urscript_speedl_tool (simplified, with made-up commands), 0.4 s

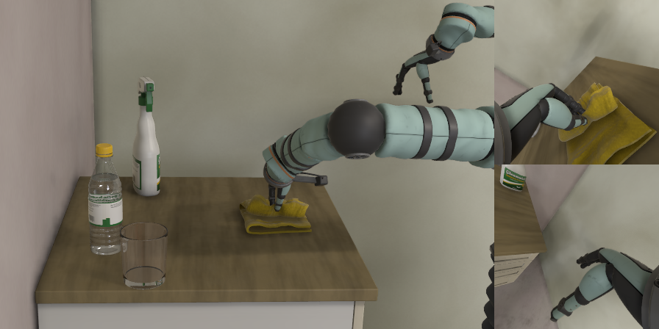R 395 381 1764, 0 100 0, -59 0 81, 81, tips 13 -10 103, 18 89 104, 3 90 105. L 84 585 1565, -3 97 26, 12 26 -96, 1, tips 12 -32 105, 18 -45 106, 4 -46 106. Camera 627, 1 30 95, 100 -3 0

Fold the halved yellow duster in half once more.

right: speedl(in_tool([0.000, 0.000, 0.000, 0.00, 0.00, 0.00]), a=5)
right: rq_move(0)
right: set_thumb([0.000, 0.000, 0.000])
right: set_index([0.000, 0.000, 0.000])
right: set_middle([0.000, 0.000, 0.000])
left: speedl(in_tool([-0.001, 0.009, 0.012, 0.00, 0.00, 0.00]), a=5)
left: rq_move(255)
left: set_thumb([0.000, 0.000, 0.000])
left: set_index([0.000, 0.000, 0.000])
left: set_middle([0.000, 0.000, 0.000])
